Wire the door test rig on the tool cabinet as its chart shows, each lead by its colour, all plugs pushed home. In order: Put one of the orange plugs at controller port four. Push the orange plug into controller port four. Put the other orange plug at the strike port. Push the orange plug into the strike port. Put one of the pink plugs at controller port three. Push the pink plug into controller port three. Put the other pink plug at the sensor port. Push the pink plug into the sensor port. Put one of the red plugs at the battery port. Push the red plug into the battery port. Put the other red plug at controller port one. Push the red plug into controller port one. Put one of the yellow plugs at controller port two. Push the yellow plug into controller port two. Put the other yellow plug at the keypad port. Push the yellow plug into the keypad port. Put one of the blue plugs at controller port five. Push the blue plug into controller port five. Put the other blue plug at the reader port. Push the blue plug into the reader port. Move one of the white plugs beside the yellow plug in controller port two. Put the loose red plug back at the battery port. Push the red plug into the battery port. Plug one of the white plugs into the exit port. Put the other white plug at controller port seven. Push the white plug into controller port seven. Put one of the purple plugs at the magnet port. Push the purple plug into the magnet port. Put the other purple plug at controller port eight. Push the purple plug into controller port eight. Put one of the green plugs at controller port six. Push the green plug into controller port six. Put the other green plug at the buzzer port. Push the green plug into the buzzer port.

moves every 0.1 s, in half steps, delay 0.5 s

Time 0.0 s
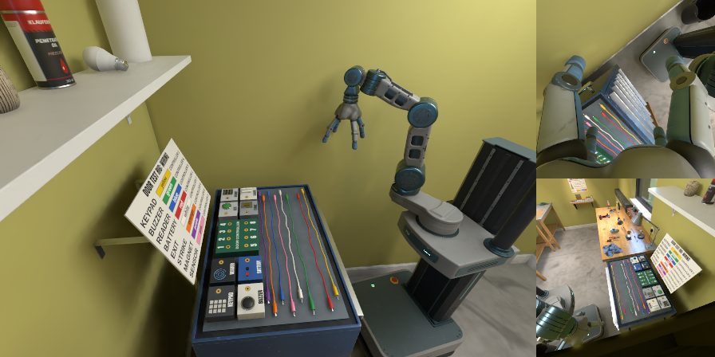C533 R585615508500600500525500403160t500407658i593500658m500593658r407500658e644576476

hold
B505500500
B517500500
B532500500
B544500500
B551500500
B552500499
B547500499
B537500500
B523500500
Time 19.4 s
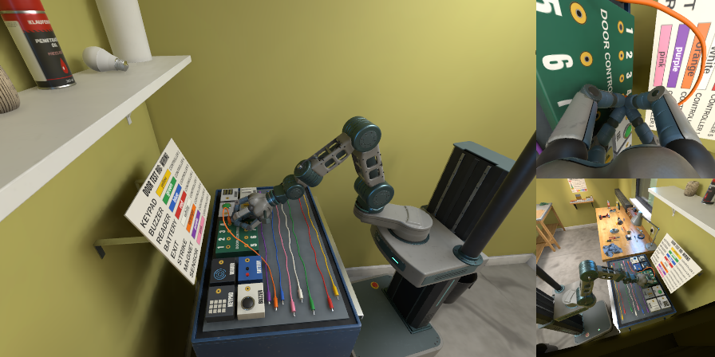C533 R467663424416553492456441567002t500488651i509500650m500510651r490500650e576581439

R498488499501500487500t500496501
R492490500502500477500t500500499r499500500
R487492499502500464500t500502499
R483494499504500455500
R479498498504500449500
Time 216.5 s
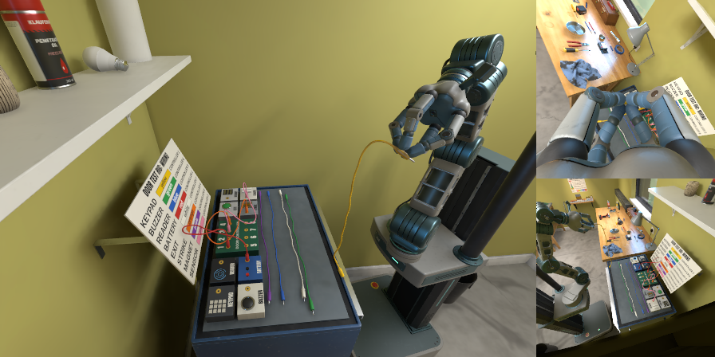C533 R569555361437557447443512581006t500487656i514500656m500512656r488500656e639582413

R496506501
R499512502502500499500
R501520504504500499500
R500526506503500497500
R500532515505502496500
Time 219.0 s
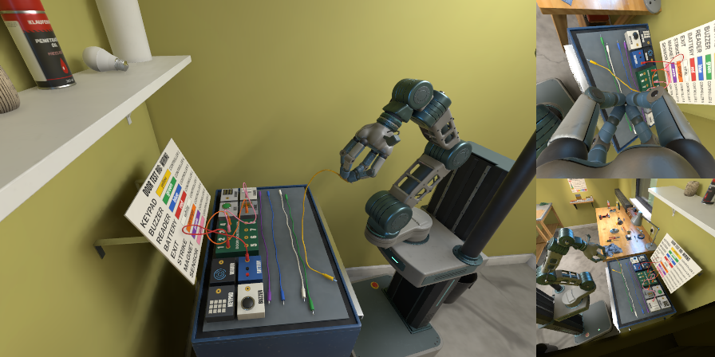C533 R557596400446582481445483582006t500487656i514500656m500512656r488500656e643591427

hold
R492506500
R478514502502498501500
R454528505506496507500
R427544508507496510500
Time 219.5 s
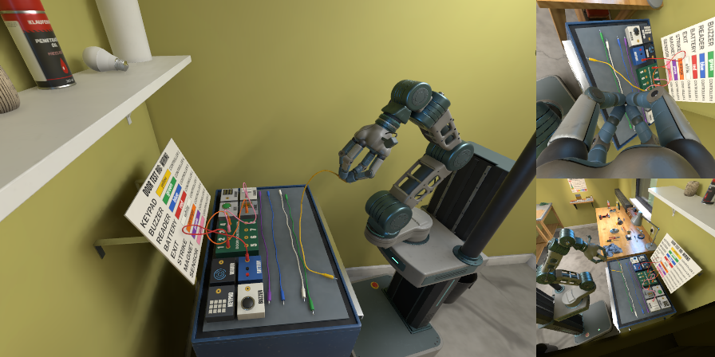C533 R557597401447583483446482582006t500487656i514500656m500512656r488500656e644591425

R409556509508496512500
R399562512510494514500
R397564512510494514500
R397564510511494516500
R397564510511494516500
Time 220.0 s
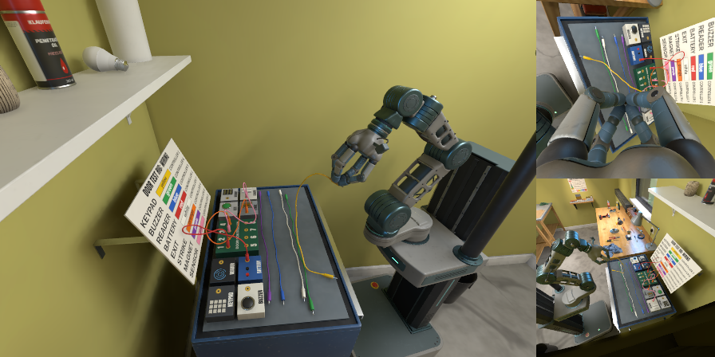C533 R550601401444582484445479581006t500487656i514500656m500512656r488500656e642591426

R397564510511494516500
R397564510511494516500
R395564511511496516500
R395564511511496516500
R394562509509496518500
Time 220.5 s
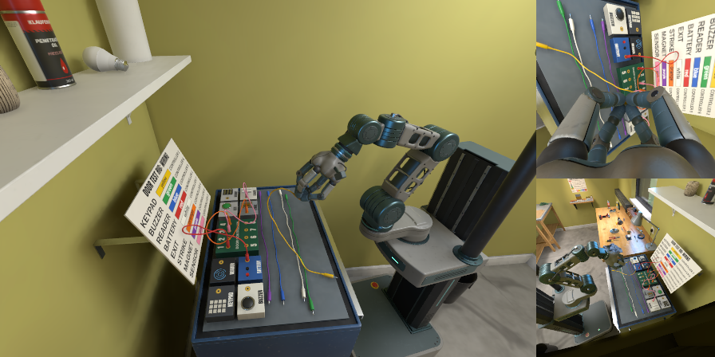C533 R523618404436576488444465575006t500487656i514500656m500512656r488500656e633586430

R393556505507496519500
R390548502504498522500
R387544498501500525500
R389540496499500525500
R405540495498500523500
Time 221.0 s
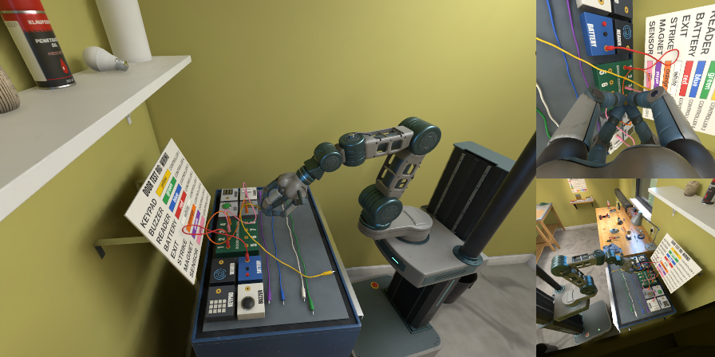C533 R495635406428569492446452569006t500487656i514500656m500512656r488500656e614578426

R434542496499500519500
R468542497499500513500
R496538499
R509530502
R509520502
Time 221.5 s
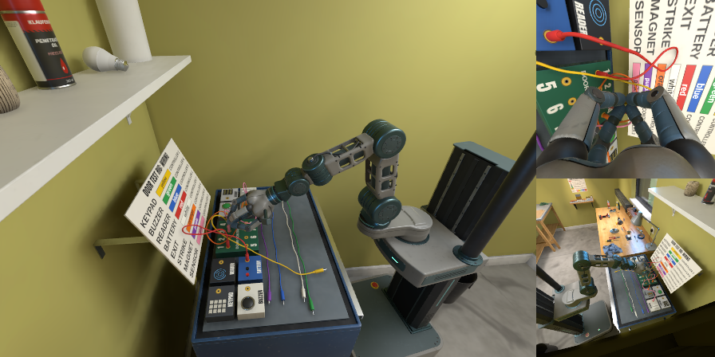C533 R466647405417555492455441567006t500487656i514500656m500512656r488500656e586577421

R504510501501500502500
hold
R502500499
hold
R500500500
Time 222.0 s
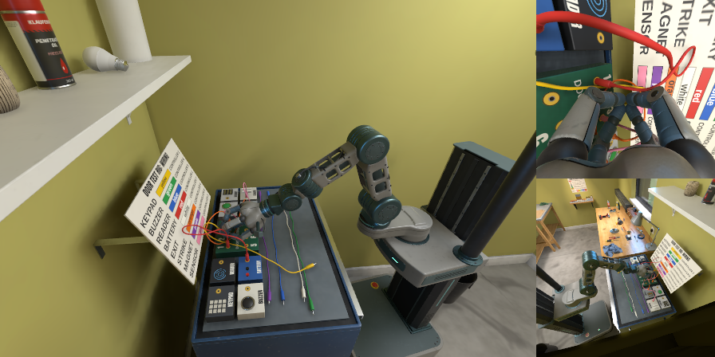C533 R461656404413549492459438567006t500487656i514500656m500512656r488500656e575581419

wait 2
R509502502
R518506503498498499500
R519508503
R513508503500500500500
R508510500
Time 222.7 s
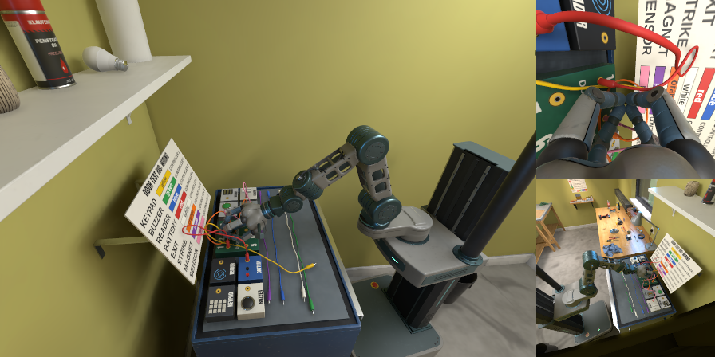C533 R461657404413548492460438567006t500487656i514500656m500512656r488500656e574581419

R502508499
R496504501
R492502500
R487500499
R483500499
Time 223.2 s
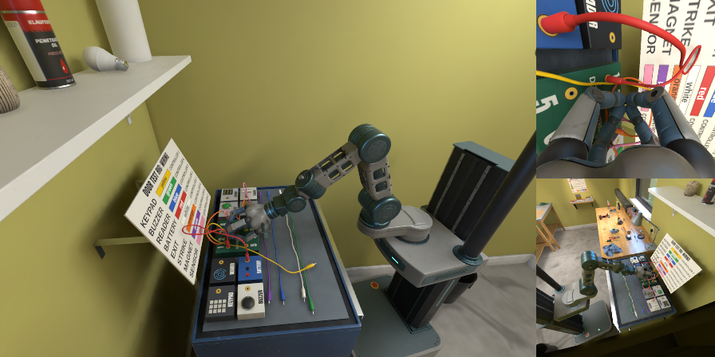C533 R465659405413549491459439567006t500487656i514500656m500512656r488500656e576581419

R481500499
R481500497
R483500499
R483500499
R483500499
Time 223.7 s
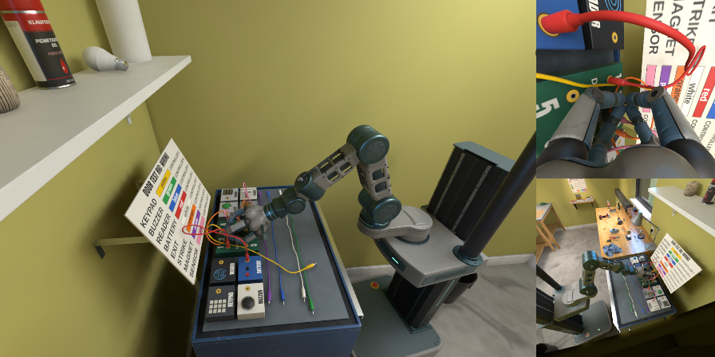C533 R463660405413548491459438567006t500487656i514500656m500512656r488500656e574581419

R485500498
R492500500
hold
R504496501
R511494501
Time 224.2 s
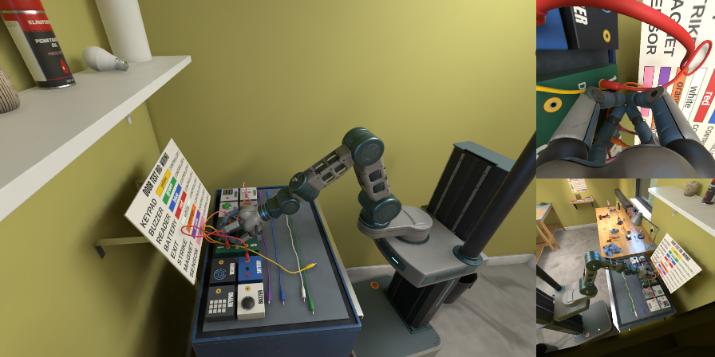C533 R459660404413549492459438567006t500487656i514500656m500512656r488500656e571583419

R519494501
R521494502
R519496501
R513498501
hold
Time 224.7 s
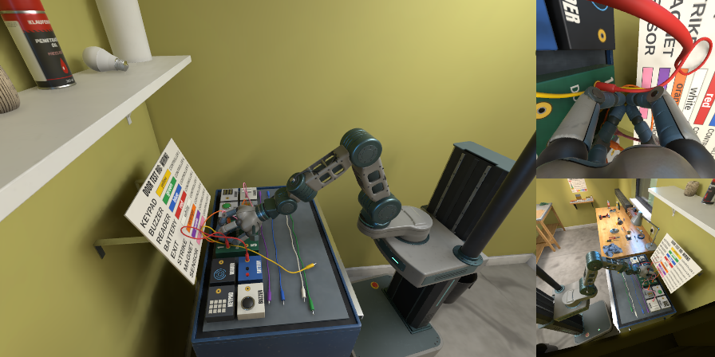C533 R457660404413549492459438567006t500487656i514500656m500512656r488500656e570583419

hold
hold
R506502500
R513504503
R511506501
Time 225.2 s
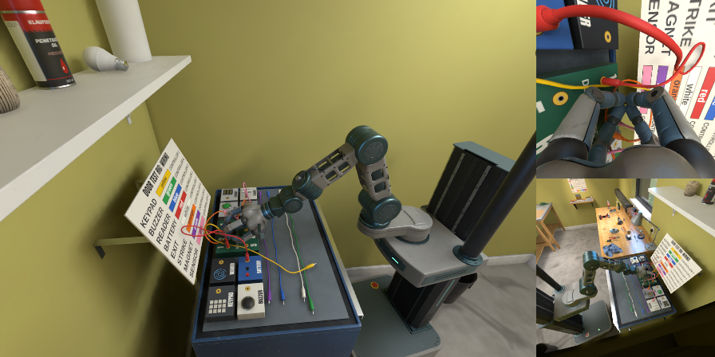C533 R462658405413548491459438567006t500487656i514500656m500512656r488500656e574581419

R504506501
R494506500
R487502499
R483502499
R479500500
R479500500
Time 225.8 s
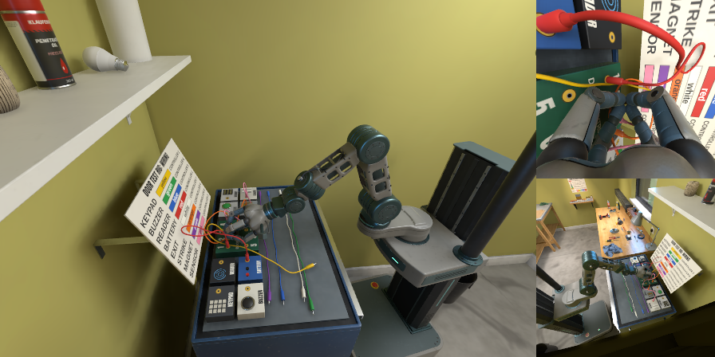C533 R464659405413548491459438567006t500487656i514500656m500512656r488500656e575581419

R479500500
R481500497
R483500499
R487500499
hold
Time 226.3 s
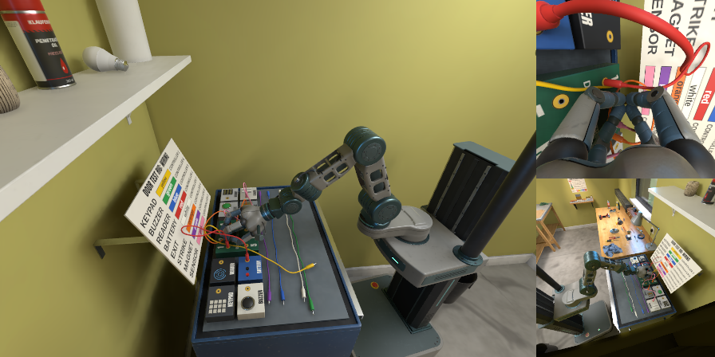C533 R460660404413549492459438567006t500487656i514500656m500512656r488500656e572582419

hold
hold
R501496502
R509492502
R519490503
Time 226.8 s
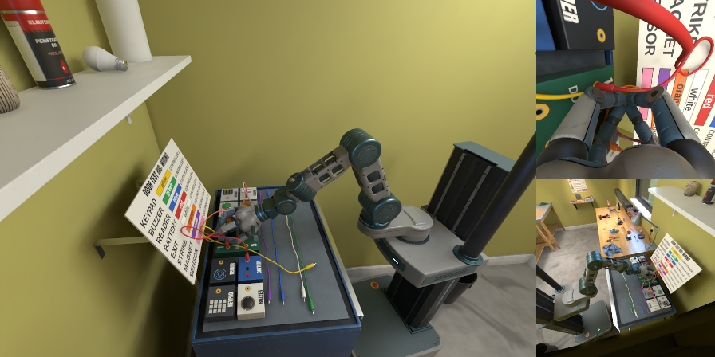C533 R456660404413549492459439567006t500487656i514500656m500512656r488500656e569584418

R526492503
R523496502
R516500500
R510502499
hold
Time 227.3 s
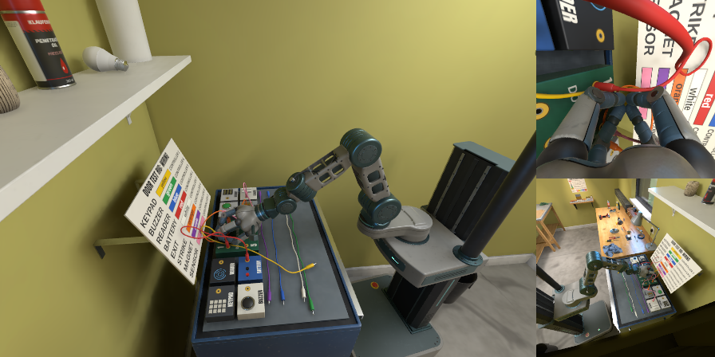C533 R457659404413549492459438567006t500487656i514500656m500512656r488500656e570583419

hold
hold
hold
R501502502
R502506501
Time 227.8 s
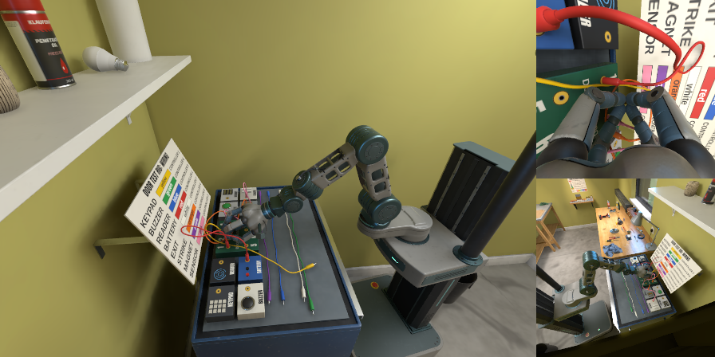C533 R462658405413548491459438567006t500487656i514500656m500512656r488500656e574581419

R504510501
R506510500
R506508500
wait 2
R502506501501500498500
R504508501
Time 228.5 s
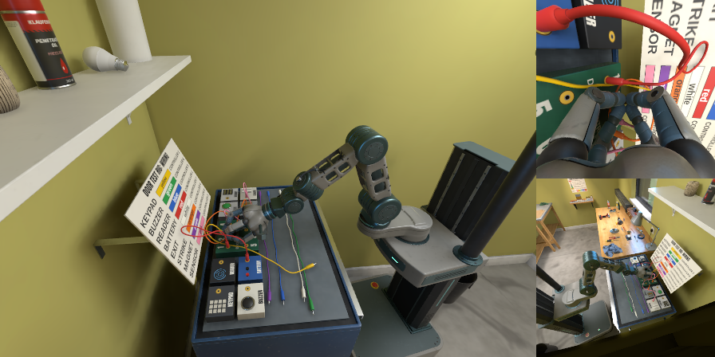C533 R463660405413549491459438567006t500487656i514500656m500512656r488500656e574582419

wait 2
Rt500496500i470500478m500470479r497500498
Rt500494500r493500500
Rt500493500
Rt500494501r492500501
Rt500501500r497500500
Rt500504500i474500482m500475483
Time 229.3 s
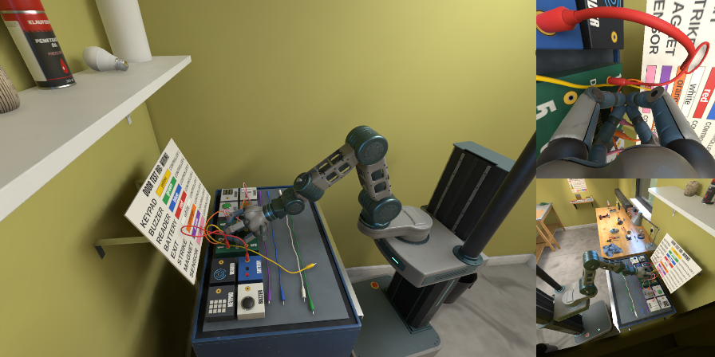C533 R463660405413548492459438567006t500487656i514500656m500512656r488500656e574582419

hold
hold
hold
R506506500
R510502499501500496500
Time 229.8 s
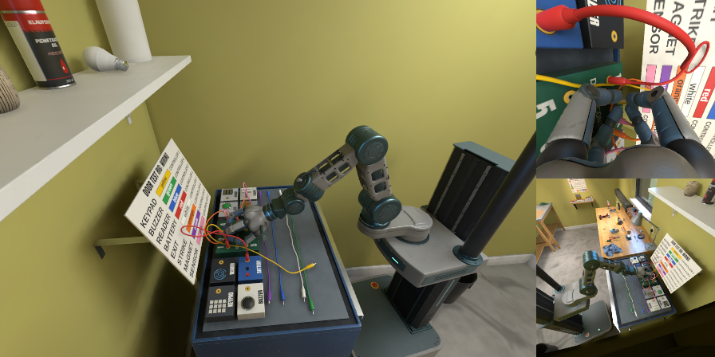C533 R463660405413548492459438567013t500480656i514500656m500512656r480500655e574582419

R515500500500500494500
R516500500500500494500
R517500501500500494500
R515500500500500494500
R513500501500500494500
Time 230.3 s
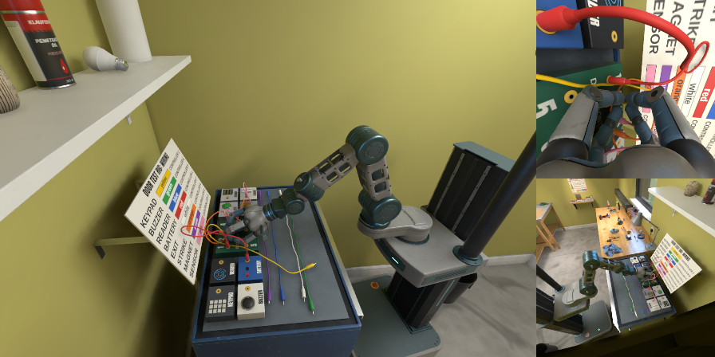C533 R463660405413548492459438567009t500484656i514500656m500512656r480500655e574581419

R510500499
R506500500
hold
hold
Rt500506502r507500500
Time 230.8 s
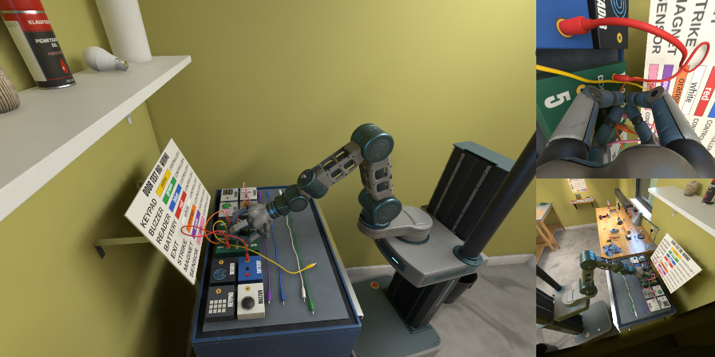C533 R467659405415552492457440567009t500484656i514500655m500512656r480500655e578580419

Ri477500485m500478486
Rr507500500
Rr507500500
Rr507500500
Rr505500500
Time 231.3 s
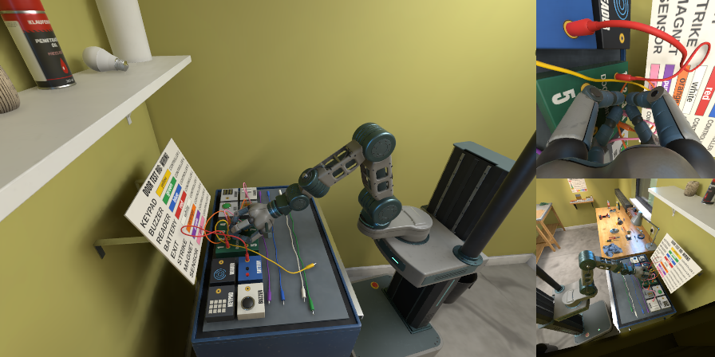C533 R468659405416553492456440567009t500484656i514500655m500512656r480500655e579580420

Rr503500501
hold
hold
hold
R500502500
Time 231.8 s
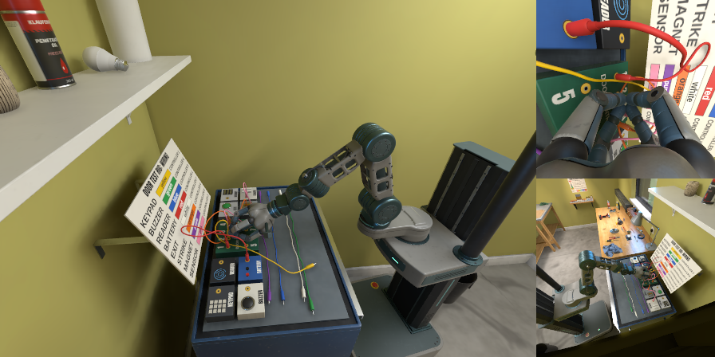C533 R468659405416553492456440567004t500489658i514500655m500512656r488500657e579580420

R500504500
R500506500
R500508500
R502510499
R502510499
R500512500
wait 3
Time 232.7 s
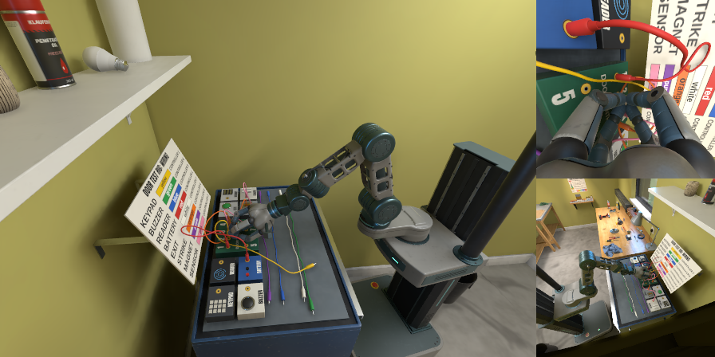C533 R468660405415553492456440567004t500489658i514500655m500512656r488500658e578580419

R500498500
R500492500
hold
hold
hold
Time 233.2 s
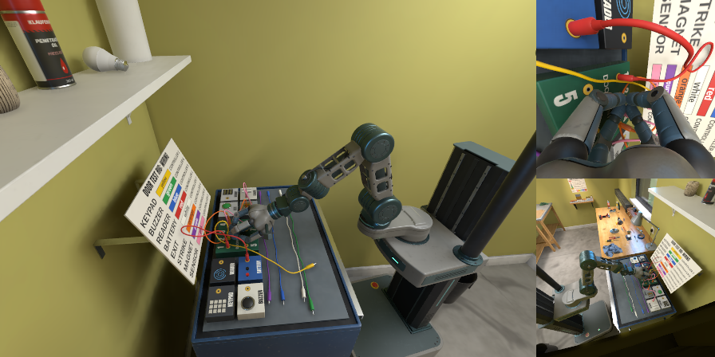C533 R468661405415553492456440567004t500489658i514500655m500512656r488500658e578580419

hold
hold
R502494499
R502496499
hold
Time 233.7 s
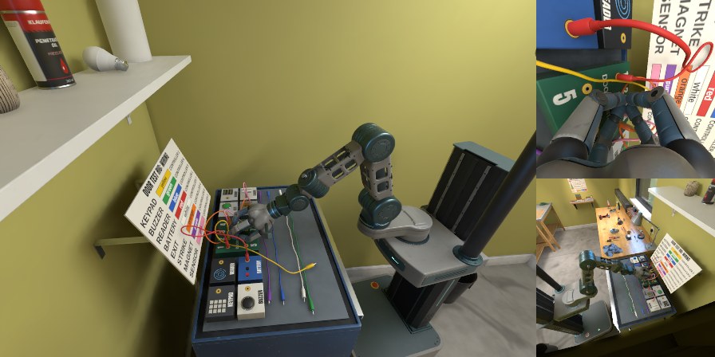C533 R468660405416554492456440567004t500489658i514500655m500512656r488500658e578580420

hold
hold
hold
hold
R500502500
